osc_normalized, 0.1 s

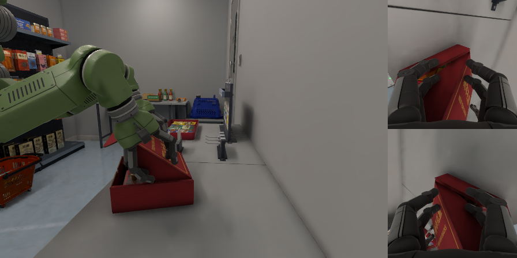R 587 -64 880, 41 24 -88, -82 -34 -47, 51, tips 18 -34 147, 18 34 147, -18 34 146, -18 -34 147. L 569 156 880, 45 -18 -88, 86 -20 48, 52, tips 18 34 147, 18 -34 147, -18 -34 147, -18 33 147. Base. Camera 609 -551 1083, 12 97 -23, 99 -13 1

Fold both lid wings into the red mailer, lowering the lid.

[-0.003, 0.000, -0.012, -0.002, -0.011, 0.001, 0.18, 0.000, 0.000, 0.000, 0.000, 0.000, 0.000, 0.000, 0.000, 0.000, 0.000, 0.000, 0.000, -0.003, 0.001, -0.014, 0.007, -0.011, 0.000, 0.18, 0.000, 0.000, 0.000, 0.000, 0.000, 0.000, 0.000, 0.000, 0.000, 0.000, 0.000, 0.000, 0.000, 0.000, 0.000]
